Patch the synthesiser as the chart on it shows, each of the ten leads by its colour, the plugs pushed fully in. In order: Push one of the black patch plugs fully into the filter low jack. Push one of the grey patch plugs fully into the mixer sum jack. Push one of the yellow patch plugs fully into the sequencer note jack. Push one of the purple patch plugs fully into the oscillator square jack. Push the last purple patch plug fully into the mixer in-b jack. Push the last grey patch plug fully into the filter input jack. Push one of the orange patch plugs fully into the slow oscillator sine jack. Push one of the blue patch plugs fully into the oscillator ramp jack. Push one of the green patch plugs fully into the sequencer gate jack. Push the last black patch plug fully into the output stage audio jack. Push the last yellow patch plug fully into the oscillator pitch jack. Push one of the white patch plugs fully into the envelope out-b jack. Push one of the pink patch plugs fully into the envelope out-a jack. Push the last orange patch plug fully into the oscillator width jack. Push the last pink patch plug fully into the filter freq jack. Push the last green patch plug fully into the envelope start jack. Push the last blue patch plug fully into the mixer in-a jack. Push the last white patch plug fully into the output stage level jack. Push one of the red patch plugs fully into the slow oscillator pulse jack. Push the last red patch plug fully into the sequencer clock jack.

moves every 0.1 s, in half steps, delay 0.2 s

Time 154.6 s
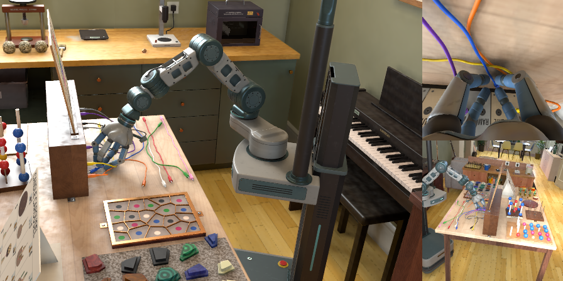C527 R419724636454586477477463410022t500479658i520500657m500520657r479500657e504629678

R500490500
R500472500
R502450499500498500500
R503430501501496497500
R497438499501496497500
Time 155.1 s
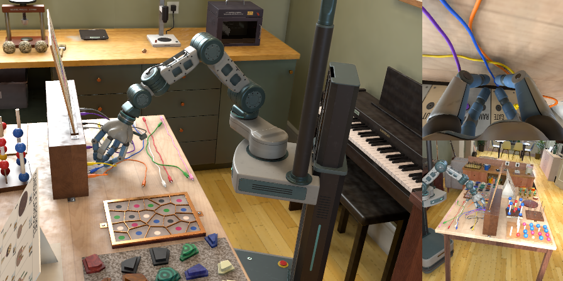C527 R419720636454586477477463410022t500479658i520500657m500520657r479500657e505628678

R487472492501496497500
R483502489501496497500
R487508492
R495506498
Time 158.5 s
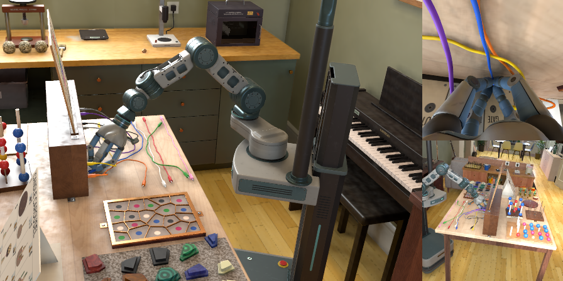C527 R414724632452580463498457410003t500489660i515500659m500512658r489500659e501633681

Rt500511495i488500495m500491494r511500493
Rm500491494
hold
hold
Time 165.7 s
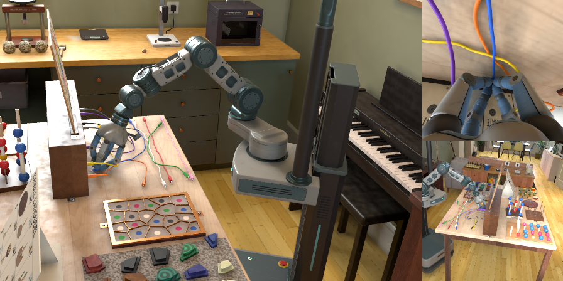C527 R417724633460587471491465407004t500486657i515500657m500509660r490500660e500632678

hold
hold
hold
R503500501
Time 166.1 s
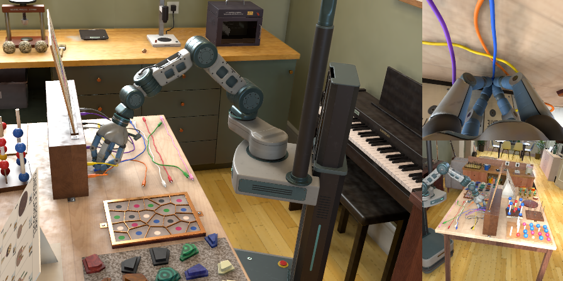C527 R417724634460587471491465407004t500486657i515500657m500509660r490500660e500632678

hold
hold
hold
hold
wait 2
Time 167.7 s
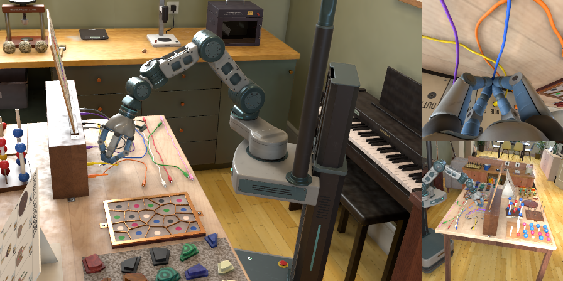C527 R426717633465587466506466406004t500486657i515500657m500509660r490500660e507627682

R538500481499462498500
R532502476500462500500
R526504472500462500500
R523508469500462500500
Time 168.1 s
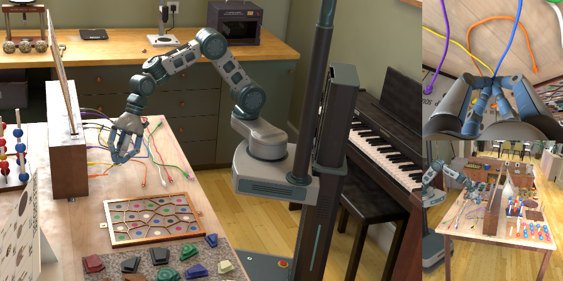C527 R436715629476587458532466412004t500486657i515500657m500509660r490500660e508626685

R519510468499462498500
R517512469499460498500
R516518467499460498500
R516522467500464500500
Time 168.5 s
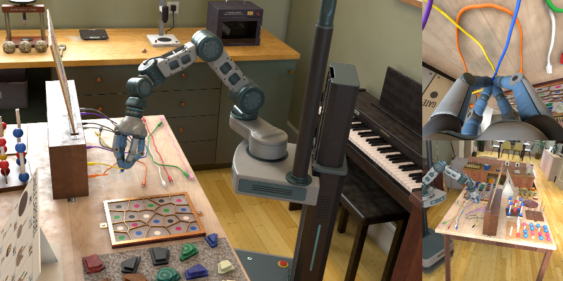C527 R441717623489588453555466424004t500485657i515500657m500509660r490500660e504628683

R512526475500474500500
R507526485498484501500
R504522494
R504514499500498500500e497510499
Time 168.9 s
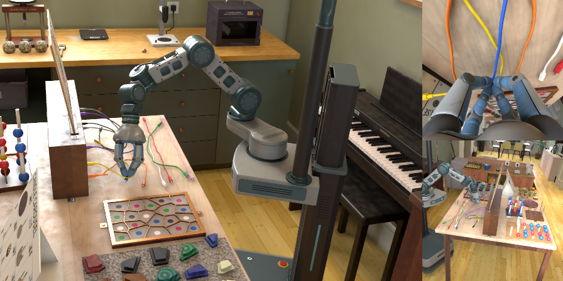C527 R444721617501588452573466440004t500486657i515500657m500509660r490500660e497632679

Re500508500
R502502499
hold
hold
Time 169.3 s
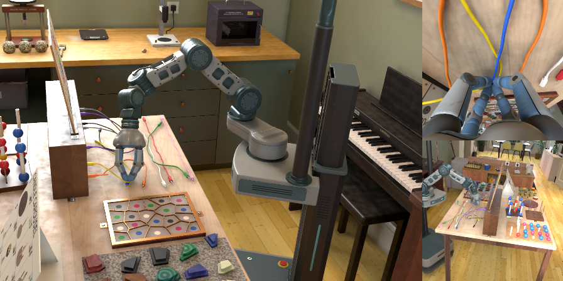C527 R445724616503587451575466443004t500486657i515500657m500509660r490500660e496635679

Rt500503498i494500497m500489494r511500494
Rt500500499i499500498m500498496r503500496
Rt500495500i504500500m500508498r493500498
Rt500494501i506500501m500511498r490500499
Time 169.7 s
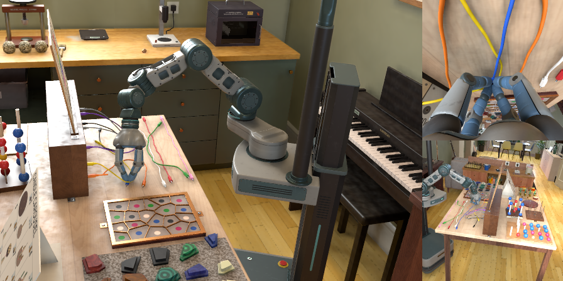C527 R445724616503587451575466443004t500485657i515500657m500509660r490500660e496635679

Ri506500501m500510499r490500499
Ri506500501r491500499
Ri507500502r491500501
Ri507500502
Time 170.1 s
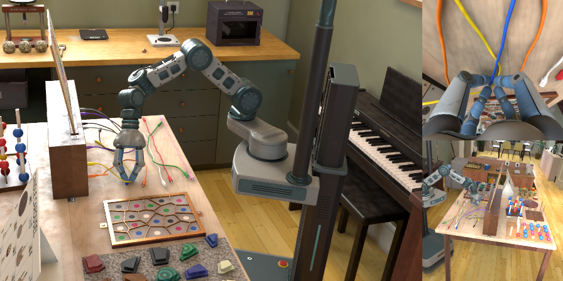C527 R445724616503587452575466443019t500480658i517500656m500518658r484500657e496635679

Ri507500502r493500502
hold
R500488500i506500503r495500502
R500470500i506500503
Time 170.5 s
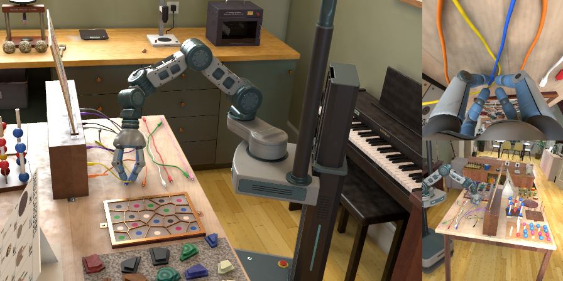C527 R445724616503587452575466443023t500479658i520500656m500521657r479500656e496635679

R499448504500504500500i502500501r500500501
R500428511498512501500i497500499r503500500
R499440509497514499500r504500500
R501474497497512499500i497500499
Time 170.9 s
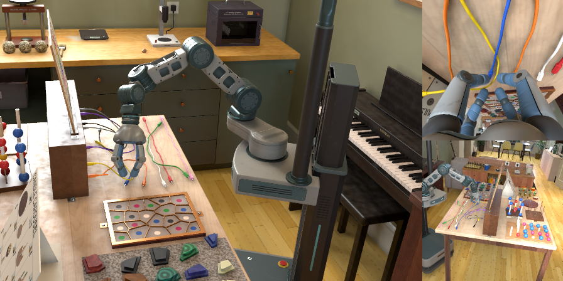C527 R445718616502587451574466442023t500479658i525500659m500521657r475500658e498632680

R499504485497508499500r502500500
R500510487
R500506494
R499504496
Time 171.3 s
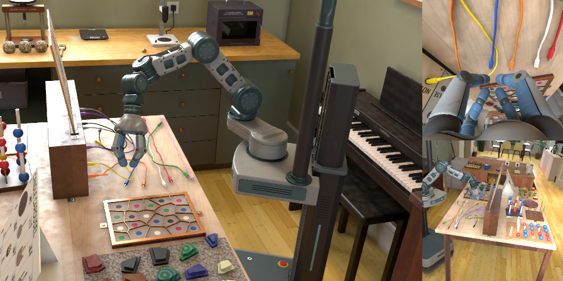C527 R445711616498586450569465436023t500479658i522500658m500521657r478500658e501628681

Ri499500500
R499502498
hold
hold
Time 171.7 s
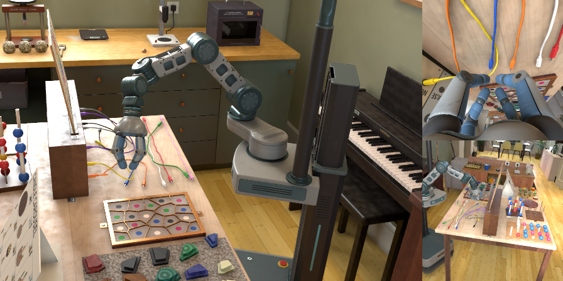C527 R445712615498586450568464436023t500479658i521500658m500521657r479500658e501629680

hold
R496506514502504499500
R492516526503508501500
R490532533503510501500
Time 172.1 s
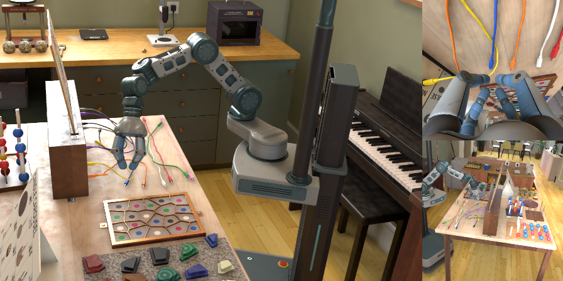C527 R445713615498586450568464436023t500479658i521500658m500521657r479500658e501629680

R492546530504508499500
R492542520502506499500
R497530510
R501516502
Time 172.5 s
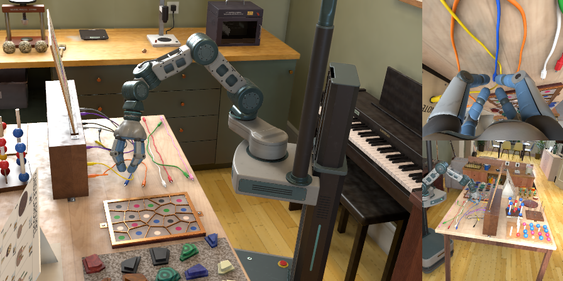C527 R443720621495588452564466431023t500479658i521500658m500521657r479500658e501630682

R502508499
R503506497
R509504495
R509502490
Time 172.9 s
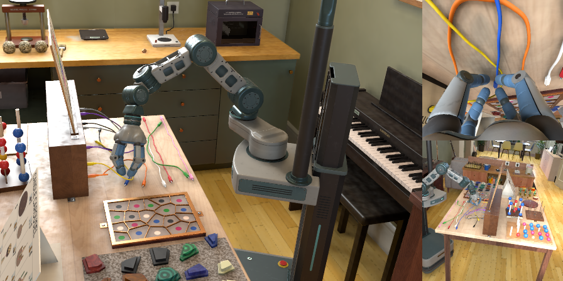C527 R443723622495587452564466431023t500479658i521500658m500521657r479500658e500632682

R508502487
R504502482
R499500479
R497500480
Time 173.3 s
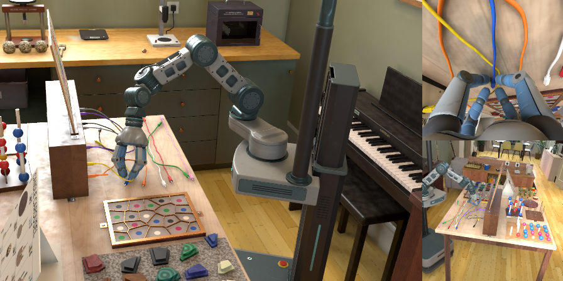C527 R444724619495588452564466431023t500479658i521500658m500521657r479500658e500631681

R497500484
R499502490
hold
R499502498
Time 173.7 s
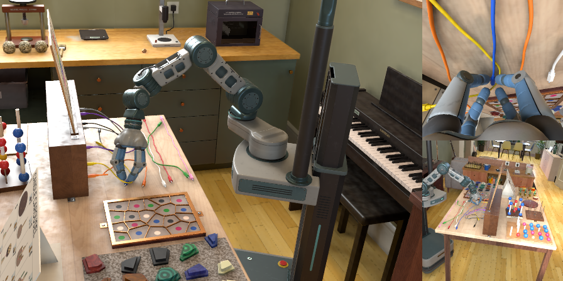C527 R444724616495588452564466431023t500479658i521500658m500521657r479500658e499632679

hold
Ri501500500
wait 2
Rt500506500i496500500m500495500r505500500
hold
Rt500506499i496500500m500495500r506500500
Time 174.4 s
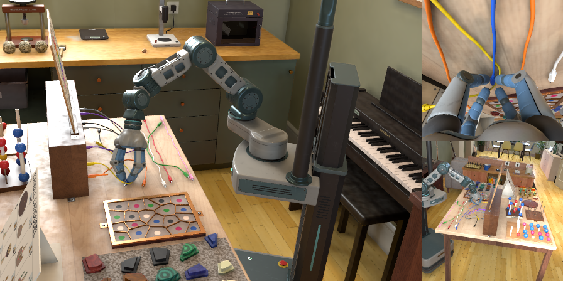C527 R444724615495588452564466431022t500479658i520500657m500521657r479500658e499632678

Rt500506500i495500500m500495500r506500500
Rt500506500i501500500m500495500r506500500
Rt500506500i501500500m500495500r506500500
Rt500508499m500495500r506500500
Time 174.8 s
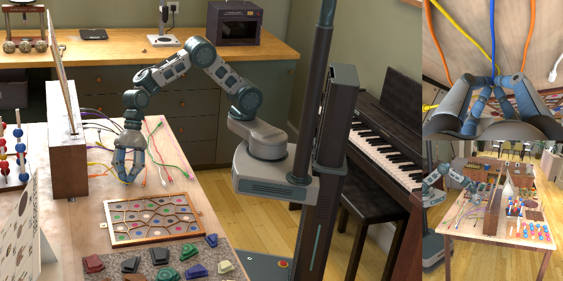C527 R444725615495588452564466431009t500486658i517500658m500515658r486500658e499632678

Rt500509498m500494499r507500499
Rt500509498m500494500r508500499
Rt500509498m500493499r509500498
Rm500492498
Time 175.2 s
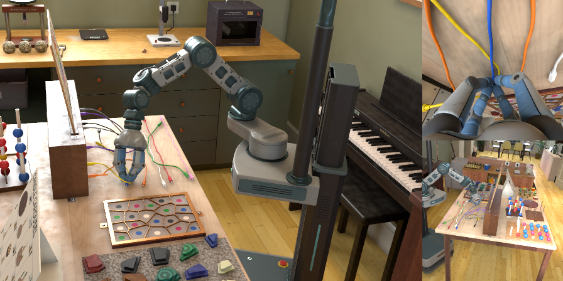C527 R444724615495587452564466431002t500490660i518500658m500511659r489500660e499632678

Rt500508496i497500499m500494497r508500496
Rt500513493i489500496m500486493r516500492
hold
Ri491500496r516500492
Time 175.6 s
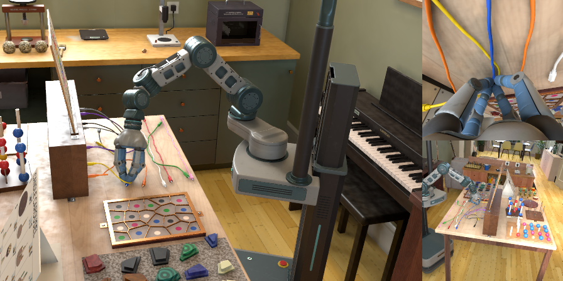C527 R444724615495587452564466431001t500491661i518500658m500510660r489500661e499632678

hold
hold
hold
R498500501
R493498505500502500500
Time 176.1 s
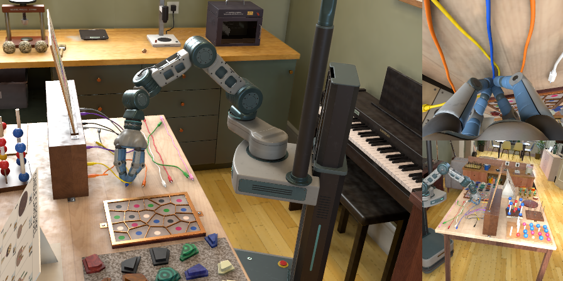C527 R444725615495588452564466431000t500491661i516500657m500509660r489500661e499632678

R481498513500504500500
R471498521500506500500
R472500518500506500500
R483500512500504500500
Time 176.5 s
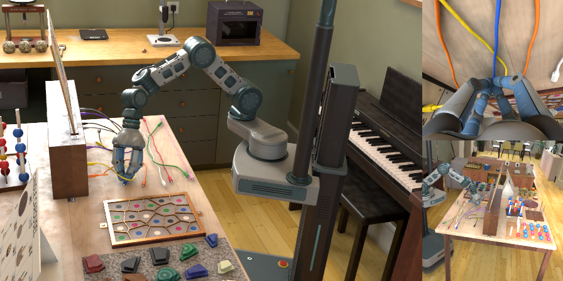C527 R441724617494587452562466430000t500491661i515500657m500509660r489500661e498632679

R492500507e500508506
R495500504500502500500
hold
hold
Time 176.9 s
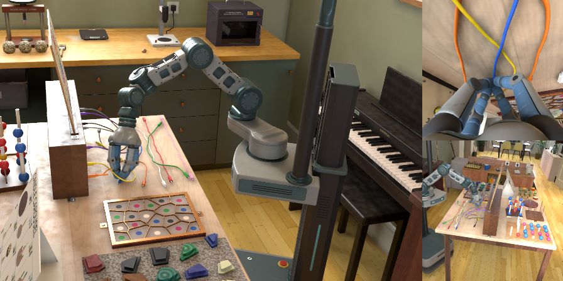C527 R438724620493588452560466428000t500491661i515500657m500509660r489500661e497634680

R500500500
hold
hold
Rt500507495i496500497m500493495r510500494
Rt500496497i501500499m500504497r498500496
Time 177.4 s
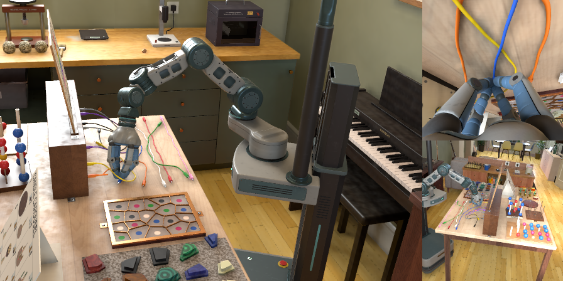C527 R437724620492587452560466428000t500491661i515500657m500509660r489500661e497634680

Rt500489497i505500500m500511498r491500497
Rt500489498r491500498
Rt500493499i504500501
Rt500497500r495500500
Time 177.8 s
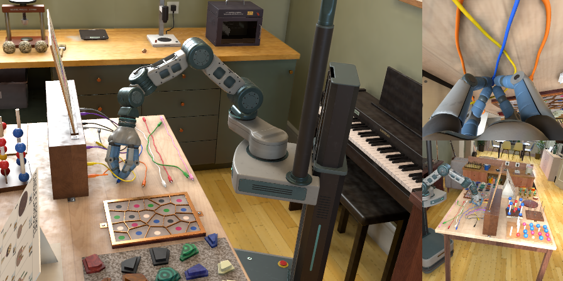C527 R437724620492587452560466428012t500484658i518500657m500515657r485500658e497634680

Ri501500500m500502500r496500500
Rm500501500
hold
R502500499r498500500
hold
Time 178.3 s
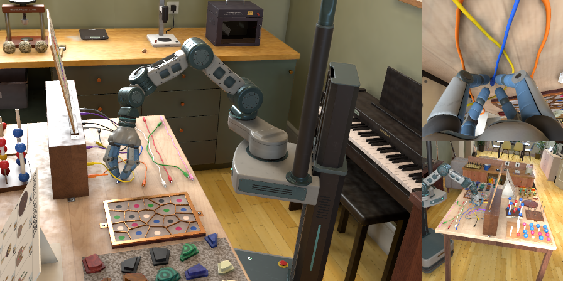C527 R437724620492587452560466428022t500479657i521500657m500521657r478500657e497634680

Rr499500500
Rr501500500
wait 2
R499500498500506500500
R498500494500512500500
R498500494500514500500
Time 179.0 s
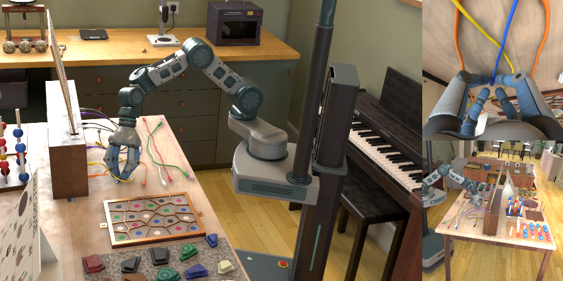C527 R438724620492587452560466427022t500479657i521500657m500521657r479500657e497634680

R498500494500512500500
R499500496500510500500
R501500496
hold
